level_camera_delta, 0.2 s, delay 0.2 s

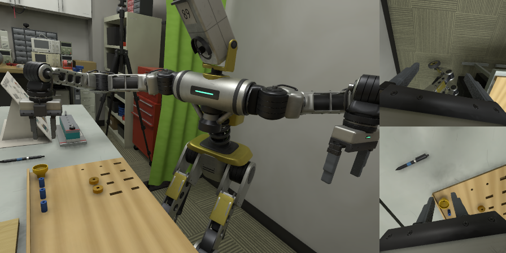R -461 305 708, 0 100 0, 91 0 42, 40. L 404 235 486, 0 100 0, -90 0 -43, 110. Base. Camera 441, 3 30 95, 99 -11 0

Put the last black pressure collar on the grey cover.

R500500499500500500500 L500500500 B490499620
